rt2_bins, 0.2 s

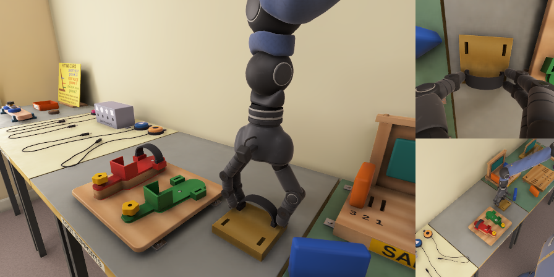R 617 -496 822, 0 0 -100, 33 94 0, 82, tips 0 -53 177, 15 51 178, -15 51 178. Camera 204 -547 1112, 88 34 -34, 36 -93 0

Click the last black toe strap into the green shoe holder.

0 128 128 134 128 128 128 142 128 128 128 128 128 128 128 128 128
